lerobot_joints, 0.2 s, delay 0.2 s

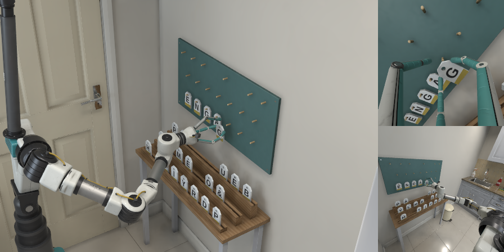R joints 64 40 -62 91 -17 -42 -100, 898 -203 347, 100 4 -1, -1 -1 -100, 59, tips 0 -35 199, 32 17 200, -32 17 200. Torso joints 258. Base. Camera -221 -1791 1536, 44 73 -52, 86 -51 1
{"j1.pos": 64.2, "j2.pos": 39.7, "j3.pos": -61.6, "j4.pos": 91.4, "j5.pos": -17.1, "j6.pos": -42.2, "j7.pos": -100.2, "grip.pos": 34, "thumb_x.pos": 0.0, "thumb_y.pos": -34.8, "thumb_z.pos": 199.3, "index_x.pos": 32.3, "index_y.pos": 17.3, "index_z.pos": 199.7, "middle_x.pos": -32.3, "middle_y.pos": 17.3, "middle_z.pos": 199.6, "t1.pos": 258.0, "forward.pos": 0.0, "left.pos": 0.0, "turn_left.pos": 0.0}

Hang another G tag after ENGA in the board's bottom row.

{"j1.pos": 65.9, "j2.pos": 39.1, "j3.pos": -61.6, "j4.pos": 87.9, "j5.pos": -16.0, "j6.pos": -39.7, "j7.pos": -100.7, "grip.pos": 25, "thumb_x.pos": 0.0, "thumb_y.pos": -34.8, "thumb_z.pos": 199.3, "index_x.pos": 20.6, "index_y.pos": 16.4, "index_z.pos": 197.7, "middle_x.pos": -21.3, "middle_y.pos": 16.2, "middle_z.pos": 198.5, "t1.pos": 257.9, "forward.pos": -0.2, "left.pos": 0.1, "turn_left.pos": 0.0}
